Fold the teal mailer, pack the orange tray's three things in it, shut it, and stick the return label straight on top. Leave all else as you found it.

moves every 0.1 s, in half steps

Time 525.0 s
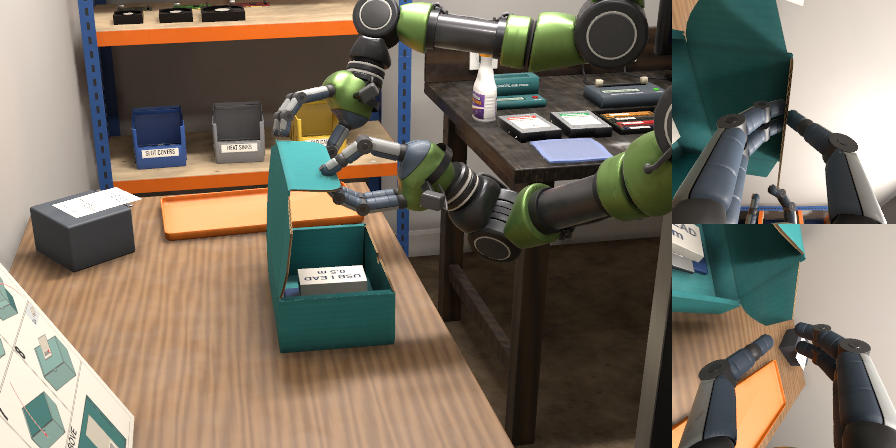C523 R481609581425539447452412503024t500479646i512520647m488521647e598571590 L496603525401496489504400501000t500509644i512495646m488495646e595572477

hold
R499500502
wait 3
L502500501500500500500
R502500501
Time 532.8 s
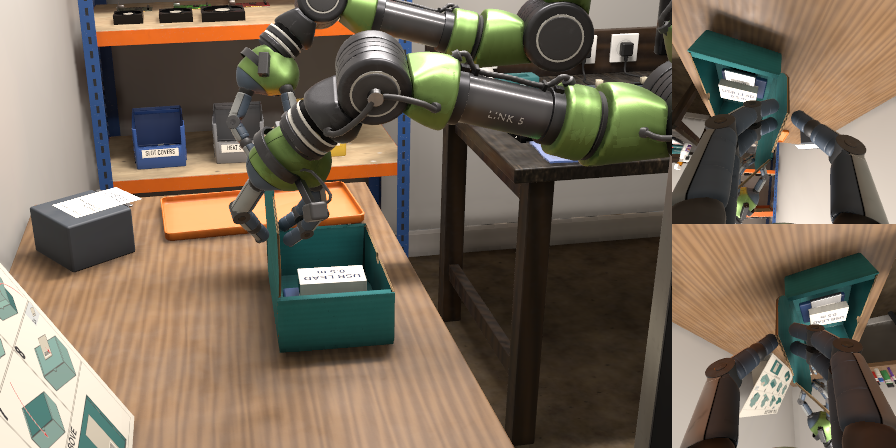C523 R472609568494587452599502490010t500486646i512513647m488513647e578573594 L480609496481587545406498465013t500516645i512487647m488486647e593573485

Rt500505500i500495500m500495500 Lt500496500i500505500m500505500
Rt500505500i500495500m500495500 Lt500496501i500505500m500505500
Rt500505500i500495500m500495500 Lt500496501i500505500m500499500
R506500499500510500500t500500499i500495500m500499500 L504500500501490498500t500496500i500505500m500499500
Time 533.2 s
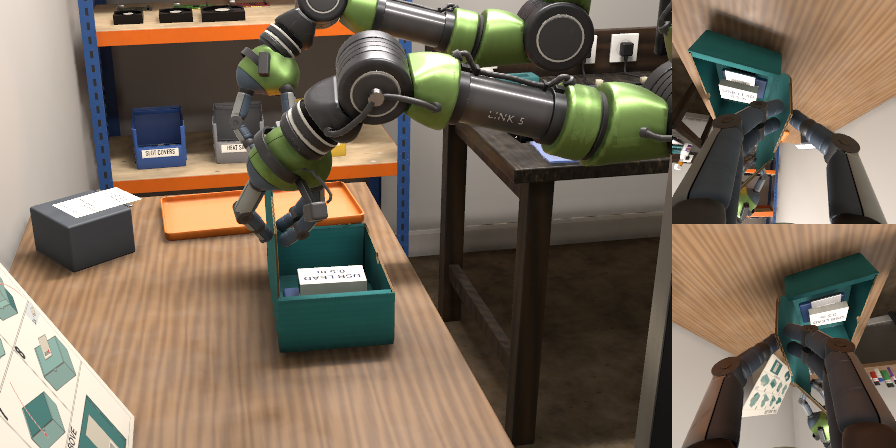C523 R472609568494587452599502490001t500490646i512508647m488510648e578573594 L481609496481587545406498465004t500512646i512492647m488489647e593573485

R512500500499524497500t500506497i500496498m500495497 L511500502502478497500t500494500i500505500
R519500500498536496500t500514493i500491495m500488494 L518500505503466495500t500494500
R522498499497542493500t500521489i500487493m500483492 L522500507504460493500t500498499i500502499m500502499
R522498499497544493500t500521488i500487493m500482491 L522500507506456494500t500491495i500508496m500510497
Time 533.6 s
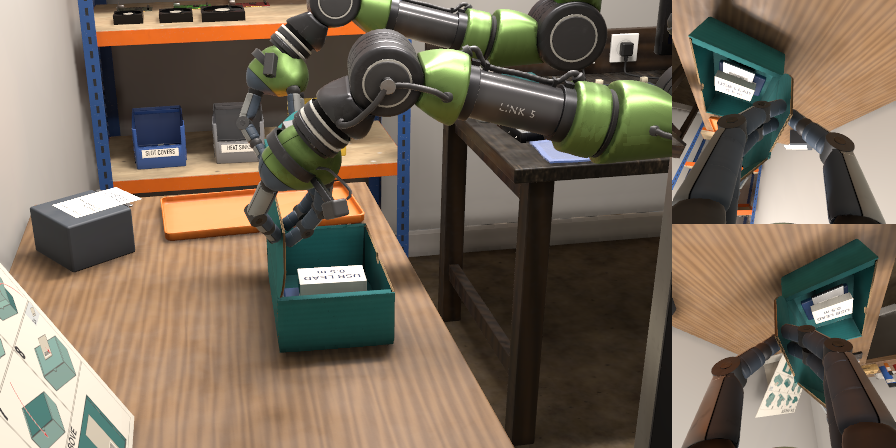C523 R474609568487587452596499472000t500492645i512505645m488509647e583573595 L483609497476587543414501450001t500509646i512495647m488488647e596573485

R521498497497544493500t500520489m500481491 L521500508506456494500t500483489i500514492m500516493
R519498496495544492500 L518500509505456496500t500479488i500516492m500517492
R520498494495544492500 L519498512506456494500i500514492
R521498492494544494500t500519490 L519498512506456494500i500515493m500517493
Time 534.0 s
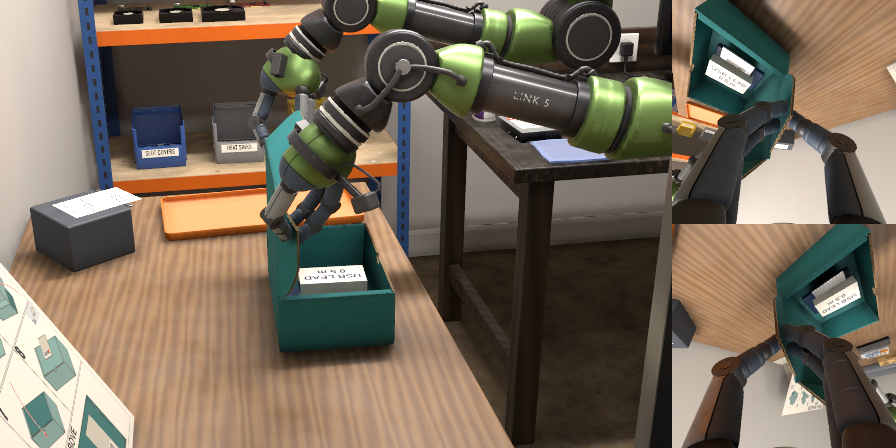C523 R477609568480587454587494451000t500492644i512505645m488509646e588573595 L485609498469587539428506431000t500508645i512496645m488490646e600572484

R520498491494544494500 L518498513508454495500
R521498489494546494500 L516498515507454497500i500514493
R519498488494546494500 L514498516508454498500
R517498487493546496500 L514498516508456498500
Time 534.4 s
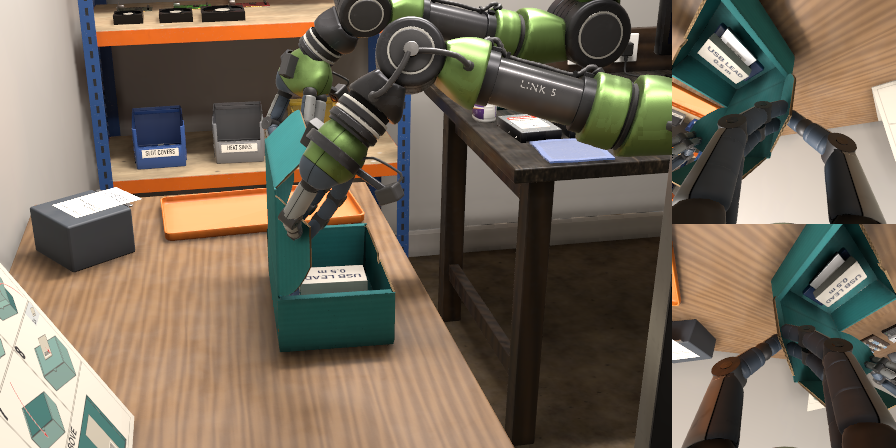C523 R479609566472586458572490431000t500492644i512505645m488508646e591572596 L487609500462586534447510416000t500508645i512496646m488490646e602572482

R516498486493544496500 L511498516508456498500
R516498486492544497500 L512498519508456498500
R515498484492544497500 L512500519508456498500
R515498484490544496500 L509500520508456498500
